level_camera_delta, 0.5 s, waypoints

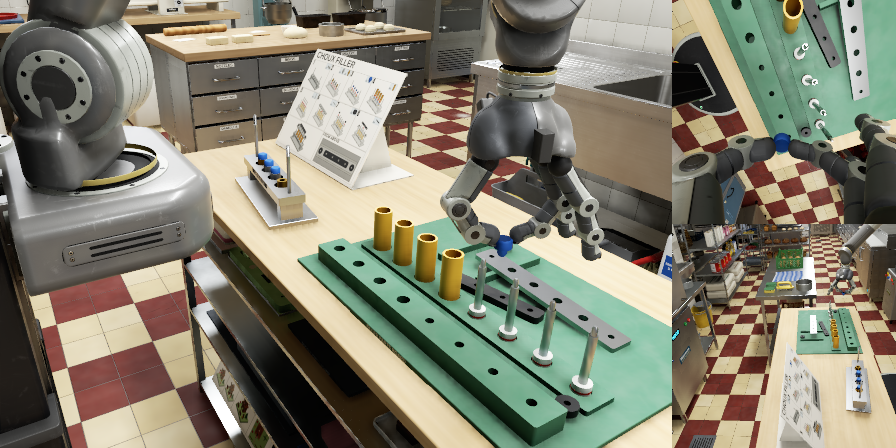R 205 319 618, 1 100 0, 99 -1 13, 13, tips 0 -22 158, 30 95 176, 0 15 161, -30 94 176. Base. Camera 1375, 0 44 90, 100 0 0

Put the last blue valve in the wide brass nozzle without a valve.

R450490630500436501488t500505497i500500500m500492496r500500500 B500500501
